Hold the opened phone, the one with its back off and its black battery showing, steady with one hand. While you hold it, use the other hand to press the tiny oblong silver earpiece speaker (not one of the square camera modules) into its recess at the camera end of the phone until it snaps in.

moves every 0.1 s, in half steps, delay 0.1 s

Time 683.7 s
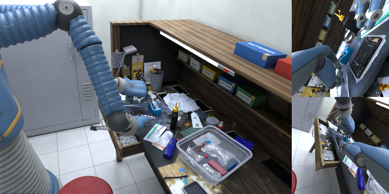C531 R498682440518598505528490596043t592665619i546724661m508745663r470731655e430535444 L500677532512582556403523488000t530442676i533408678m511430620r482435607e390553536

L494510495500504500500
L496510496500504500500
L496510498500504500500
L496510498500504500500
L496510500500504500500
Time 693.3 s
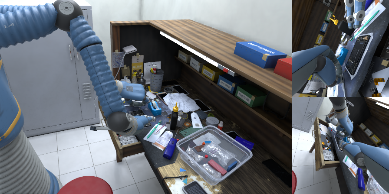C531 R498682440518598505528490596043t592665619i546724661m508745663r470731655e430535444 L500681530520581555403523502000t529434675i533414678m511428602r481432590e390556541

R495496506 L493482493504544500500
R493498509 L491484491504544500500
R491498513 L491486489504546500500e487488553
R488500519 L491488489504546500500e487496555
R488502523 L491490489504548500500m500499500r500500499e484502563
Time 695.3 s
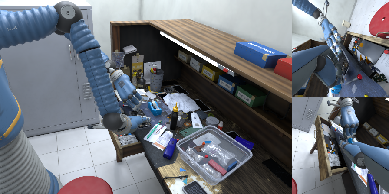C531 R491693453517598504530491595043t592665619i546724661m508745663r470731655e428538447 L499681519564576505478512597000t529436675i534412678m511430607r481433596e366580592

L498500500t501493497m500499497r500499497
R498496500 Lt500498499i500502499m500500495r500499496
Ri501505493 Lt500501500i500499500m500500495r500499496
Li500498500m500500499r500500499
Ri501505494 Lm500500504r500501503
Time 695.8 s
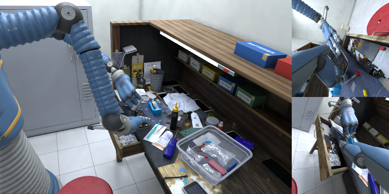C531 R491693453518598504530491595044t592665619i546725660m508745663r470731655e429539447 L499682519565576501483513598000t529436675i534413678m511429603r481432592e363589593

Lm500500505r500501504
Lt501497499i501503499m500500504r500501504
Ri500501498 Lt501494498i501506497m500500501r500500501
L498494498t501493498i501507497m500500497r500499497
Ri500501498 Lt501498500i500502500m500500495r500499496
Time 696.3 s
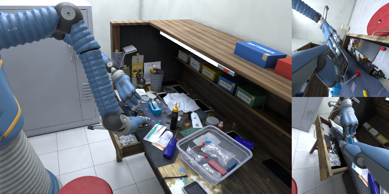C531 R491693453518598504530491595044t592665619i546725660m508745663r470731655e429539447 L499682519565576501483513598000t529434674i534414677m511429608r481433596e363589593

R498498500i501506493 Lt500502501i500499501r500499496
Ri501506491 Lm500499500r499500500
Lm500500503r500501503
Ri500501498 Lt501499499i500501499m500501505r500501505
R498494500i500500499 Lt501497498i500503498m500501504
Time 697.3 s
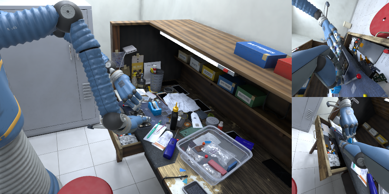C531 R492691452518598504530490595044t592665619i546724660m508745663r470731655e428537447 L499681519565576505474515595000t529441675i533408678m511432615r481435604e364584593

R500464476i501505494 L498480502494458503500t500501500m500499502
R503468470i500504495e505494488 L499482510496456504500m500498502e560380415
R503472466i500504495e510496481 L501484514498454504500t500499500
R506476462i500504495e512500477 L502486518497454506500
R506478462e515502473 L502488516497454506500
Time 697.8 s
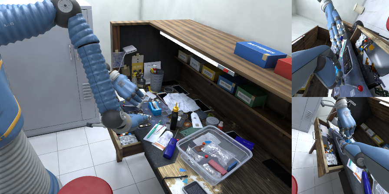C531 R492685447518598505531490595046t592665619i547729654m508745663r470731655e428533445 L500678521560578520447520582000t529443675i533406679m511431619r481436607e375559582

R506484462500500500500e514506475 L502490516497454506500
R503486466i500501499e514508477 L501492514498454504500
R503490472e512510483 L501492514498454504500
R500492482e509512489 L501494512496454504500
R499494492 L501498512496454504500
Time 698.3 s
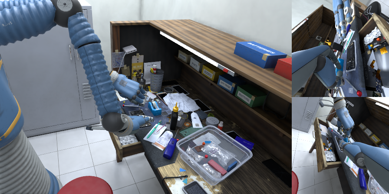C531 R494682440518598505530490595047t592665619i547732652m508745663r470731655e430531440 L500677525549580535422521559000t529442675i533406679m511431619r481436607e382546565

L503498512496454504500e523506426
R498496500 L501502510496456504500e520514432
L501504508496456504500e518520435
L501506506496456504500e518526431
L500508504494456503500
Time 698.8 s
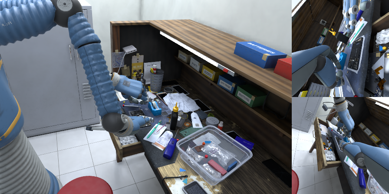C531 R494682439518598505531490595047t592665619i547732652m508745663r470731655e430531440 L500678529534583545407521530000t529442675i533406679m511431619r481436607e386543551

L500510500494458503500
L498510498496462502500
L496508496498470502500
L495506493498480502500
L494504495498488502500
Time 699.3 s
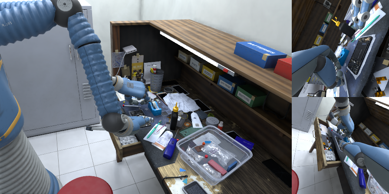C531 R494682439518598505531490595047t592665619i547732652m508745663r470731655e430531440 L500680531519585549402520503000t529442675i533406679m511431619r481436607e389547540

hold
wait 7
L498496502
hold
L498496504
hold
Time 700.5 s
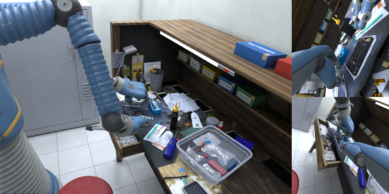C531 R494682439518598505531490595047t592665619i547732652m508745663r470731655e430531440 L500681530516586549402519499000t529442675i533406679m511431619r481436607e389549538

hold
L498500500
L498504500
L498508500
L498510502
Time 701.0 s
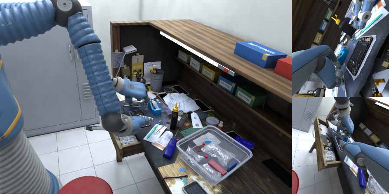C531 R494682439518598505531490595047t592665619i547732652m508745663r470731655e430531440 L500681530516586549402519499000t529442675i533406679m511431619r481436607e389549538

L498510502
L498510502
L496510502
L496508502
L496508500
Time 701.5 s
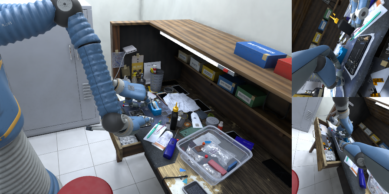C531 R494682439518598505531490595047t592665619i547732652m508745663r470731655e430531440 L500684530516586549402519499000t529442675i533406679m511431619r481436607e390552538

L498506500
L498504500
L498502502
L496502502
L496502502
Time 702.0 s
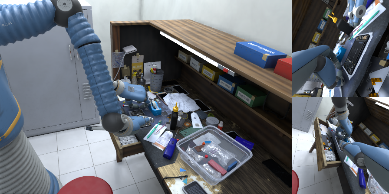C531 R494682439518598505531490595047t592665619i547732652m508745663r470731655e430531440 L500686530516586549402519499000t529442675i533406679m511431619r481436607e390553538

hold
hold
Lt501500501
hold
Lt501500502
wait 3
Lt501497500i500502500
L498502504500500498500t501496500i500503500
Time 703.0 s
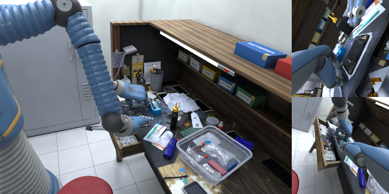C531 R494682439518598505531490595047t592665619i547732652m508745663r470731655e430531440 L500686530516586549402519499000t529441676i533406679m511431619r481436607e390554538

Lt500496500i500503500
Lt500497500i500503500
Lt501497500i501503500
Li501503500
Li501504500
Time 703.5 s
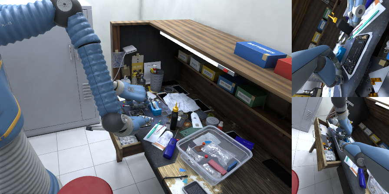C531 R494682439518598505531490595047t592665619i547732652m508745663r470731655e430531440 L500686530517586549402520499000t529435676i533410679m511431619r481436607e390554538

Lt501499499i500502499r500500499
Lt501496498i500504497m500500496r500500496
Lt501494497i501506496m500501495r500500495
Lm500501495r500500495
Li501507497m500500495r500500495
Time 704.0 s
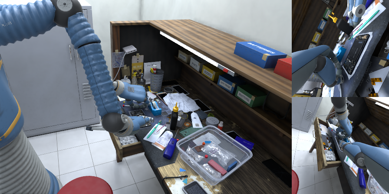C531 R494682439518598505531490595047t592665619i547732652m508745663r470731655e430531440 L500686530517586549402520499000t530435675i533411678m511431615r481435602e390554538

Lm500500495r500499495
Lm500500495r500499496
Lm500500495r500499496
Lm500500495r500499496
Lm500500495r500499496
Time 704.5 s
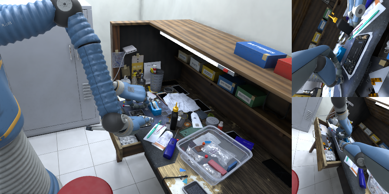C531 R494682439518598505531490595047t592665619i547732652m508745663r470731655e430531440 L500686530517585549402520499000t530435675i533411679m511431607r481434595e390554538

L496496502
L496494502m500498498r500498497
L496490502
L496488502t500497499i501505498m500498498r500498499
L498484500t500498500i501503499m500499499
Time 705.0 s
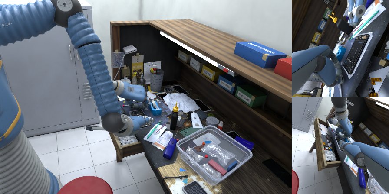C531 R494682439518598505531490595047t592665619i547732652m508745663r470731655e430531440 L500686530517586549402520499000t530435675i533412679m511429602r481432590e390554538

L496482500t500498499m500500501r500500502
L498482500m500500503r500501502
L496484502i500503498r500501502
L498488502
L496492502
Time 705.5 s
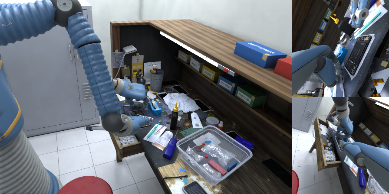C531 R494682439518598505531490595047t592665619i547732652m508745663r470731655e430531440 L500683530517585549402520499000t529435675i533412679m511428604r481432592e390551538

hold
hold
hold
L498494502502506500500
L498492502502512500500
L496488500502522498500
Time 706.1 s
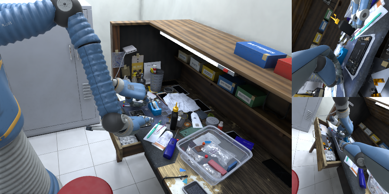C531 R494682439518598505531490595047t592665619i547732652m508745663r470731655e430531440 L500683530517585549402520500000t529435675i533412679m511428604r481432592e390550538

L494484499504530498500t501497499i501504498
L492482497504538498500t501496499m500500499r500500499e492486543
L492484495504542498500t501495498i501505498m500500498e491492549
R498496504 L493486493504542498500r500499498e489496555
R497498508 L493488491504544498500t501494498i501507497e489502557
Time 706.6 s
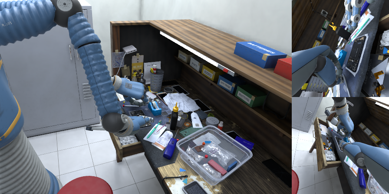C531 R494682439518598505531490595047t592665619i547732652m508745663r470731655e430531440 L500680529529583547405521521000t530435676i533412679m511428603r481432592e388546545

R497498514 L493490489504544500500t501494497m500500499e489506555
R494500518 L491490489504544500500e486510561
R494502524 L491494487504544500500e486522565
R493504528 L489494487504544498500
R493506531 L491496487504544498500
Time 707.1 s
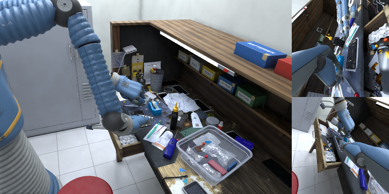C531 R494683441518598505531490595047t592665619i547732652m508745663r470731655e430531441 L500678526543581539416519551000t529434675i533412679m511428602r481431590e385544556

R493508533 L491498487502544498500
R493512533 L493498487502544498500
R493514531502498500500 L493500487502544498500
R493518528 L493502487504544498500
R494520524 L493504489504544498500
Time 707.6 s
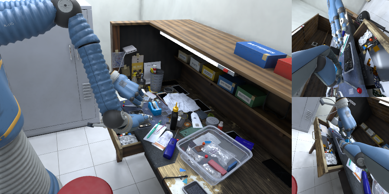C531 R493686448517598505531490595047t592665619i547732652m508745663r470731655e428533445 L500678522554580527436517575000t529434675i533412679m511428602r481431590e380549571

R494524520 L493506489502544496500
R495524516 L495508493502542496500
R497522512500500498500 L496510498502540496500
R497516506 L498508504502536496500
R498512502 L499506506500528498500
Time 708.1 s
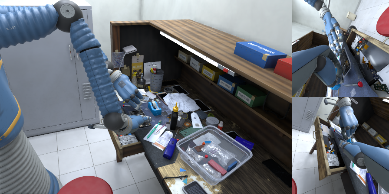C531 R492691452517598505530490595047t592665619i547732652m508745663r470731655e429537446 L499680518560579513463514592000t529434675i533412679m511428602r481431590e373566586

R496508500 L497504508500520498500
hold
hold
R498496500
L498494498498500498500t500495498
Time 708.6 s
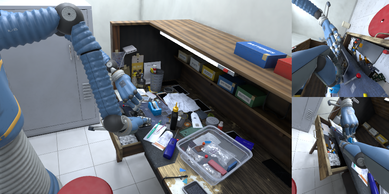C531 R492693452518598505530490595047t592665619i547732652m508745663r470731655e430539446 L499682519562578505476513596000t529434675i533412679m511428602r481431590e366582591

Lt500497499i501505497
Lt500498500i501504498m500500501r500501501
R498496502 Lt501498499m500500502r500501502
Lt501497499
L498496500t501496498i501504498m499500500r500499500
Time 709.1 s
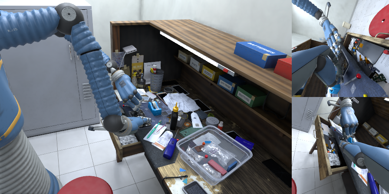C531 R492693452518598505530490595047t592665619i547732652m508745663r470731655e430539446 L499682519562578504476513596000t529434676i533413679m511428602r481432591e366583592

Lm500500499r500499499
Lt501495498i501505497r500499498
R498498500 L496496496502496500500t501496498m500500501r500501500
R498500500 L496494496502490500500t501501500i500500499m500501507r500503506
R498504500 L497494494504482502500t500507500i499496500m499499511r500503512
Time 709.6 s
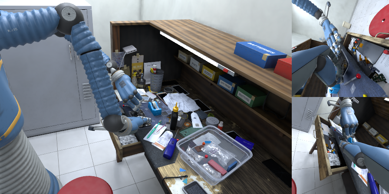C531 R492693452518598505530490595047t592665619i547732652m508745663r470731655e430539446 L500682519562578505475513596000t530434675i534413678m511429603r481432591e366583591

R498504500 L497492492504474502500t500508501i499494501m500500510r500500511
R498504500500498500500 L497492494506470505500m500500505r500501509
R498504500 L494492497508464505500m500500504
R498506500 L496490502509462507500m500500504e570368356
R496506500 L497490506509458507500
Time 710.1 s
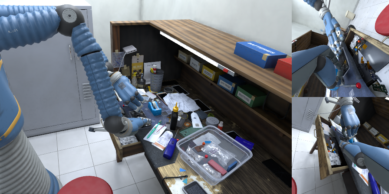C531 R492695452517598505529490595047t592665619i547732652m508745663r470731655e430540445 L499682518559579518457511590000t530442676i533407679m511429616r481435606e376561580

R496506502 L499492508511456507500m500500503e549412340
R496504502498500500500 L499494506511456507500m500501502e542432331
R498504502 L500496502511456507500
L498496500512458505500t500499500e526464328
L498496498510458505500e519482341
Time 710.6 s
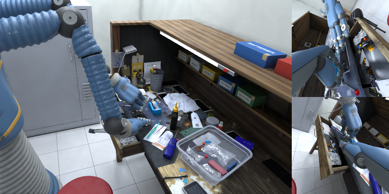C531 R492696452518598506529489595048t592665619i547732652m507746661r470731655e430541445 L499682520546580538432505573000t530442676i533407679m511430620r481435606e386541551

Rm501498502 L498494498510466503500
Rm501497503 L496496498508474503500e507506404
R496498502 L496496498506486503500
Rm501497504
hold
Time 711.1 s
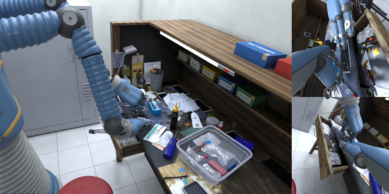C531 R493696452518598506529489595048t592665619i547732652m508746661r470731655e431542445 L498682521535579550418500558000t530442676i533407679m511430620r481435606e388537528

Rm501497504
R496500500
Rm501497504
hold
Rm501496504
Rm501497503
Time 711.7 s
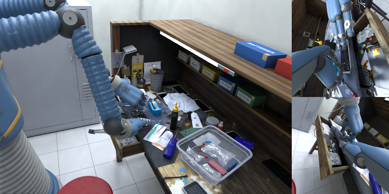C531 R493696452518598507529488595048t592665619i547732652m508746662r470731655e431542445 L498682520535579550418500558000t530442676i533407679m511430620r481435606e388537527

Rm501497503
hold
Rm501496504
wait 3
Rm501496505 L496498502498496500500
L498500504496490500500e505520492
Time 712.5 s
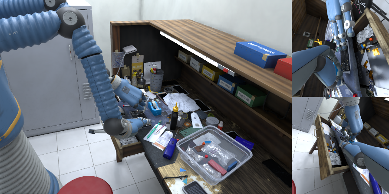C531 R493696453518598507529488595047t592665619i547732652m508745662r470731655e431542445 L498682520535579550418500558000t530442676i533407679m511430620r481435606e388537527

L497502506496486502500e505522492
L497504506496486502500
L498504504496490502500e506526501
L498504502e505526509
L498502502e504524516
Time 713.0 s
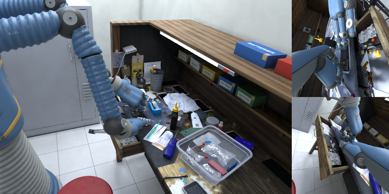C531 R493696453518598507529488595047t592665619i547732652m508745662r470731655e431542445 L498683521530581550414500551000t530442676i533407679m511430620r481435606e388538526

L496502502e504524518
L496502502500500500500e504524516
hold
hold
hold
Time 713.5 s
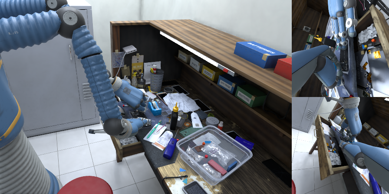C531 R493696453518598507529488595047t592665619i547732652m508745662r470731655e431542445 L498684521530581551414500550000t530442676i533407679m511430620r481435606e389540529

hold
hold
Lt500495500i500505500
hold
Lt500496500i501505500
Lt500501500i500501499
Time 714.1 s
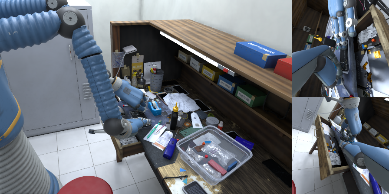C531 R493696453518598507529488595047t592665619i547732652m508745662r470731655e431542445 L498684521530581550414500550000t530438676i533411679m511430619r481435606e389540530

Rm502496505 Lt500499499i500502498m500500499r500500499
Lt501495498i501505497m500500495r500500495
Lt501492497i502507497m500501495
Lm500501495r500500495
Rm501496504 Lt500497499i500503499m500500495r500500495
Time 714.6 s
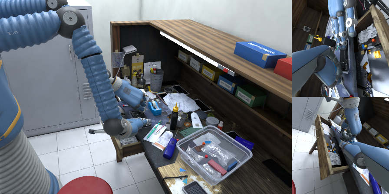C531 R493696453518598507529488595047t592665619i547732652m508745663r470731655e431542445 L498684521530581550414500550000t530436675i534414678m511430615r481435602e389540530

Lt500499499i500502499m500500495
Lm500499496r500499497
Lm500499499r500499499
Lt500497499i500503499r500499500
Lm500499500
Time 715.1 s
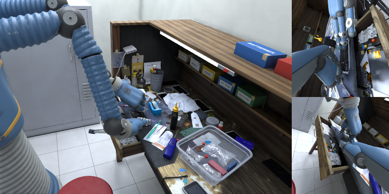C531 R493696453518598507529488595047t592665619i547732652m508745662r470731655e431542445 L498684521530581550414500550000t530436675i534414677m511430609r481434597e389540530

Lm500500499r500499500
Lt500500499i500500499m500500502r500500502
Lt500504500i499495500m500500503r500501506
Rm500497504 Lt500508501i499492501m499498506r500501508
Li499493501m499498506r500501507
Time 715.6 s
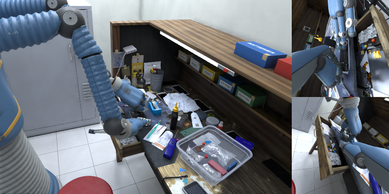C531 R493696453518598507529488595047t592665619i547732652m508745662r470731655e431542445 L498684521530581550414500550000t529437675i533413677m511430611r481434600e389540530

Lm500500504
Lm500500503
Rm501497503 Lm500501502
Lm500501502
Rm501496504 Lm500501502
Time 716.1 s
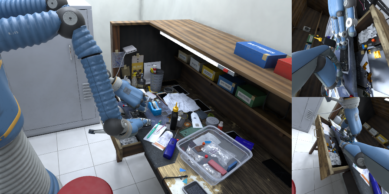C531 R493696453518598507529488595047t592665619i547732652m508745663r470731655e431542445 L498684521530581550414500550001t529444676i533406678m511429617r481435606e389540530

hold
hold
hold
hold
hold
L498496502496500496500e504524526
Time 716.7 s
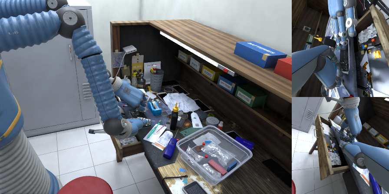C531 R493696453518598507529488595047t592665619i547732652m508745662r470731655e431542445 L498684521530581550414500550001t529444676i532406678m511430619r481435607e389540530

L500494502495500489500e501530552
L502494504491500487500
L504494504493500487500e500540562
Rm501497504 L504496502
L504498498
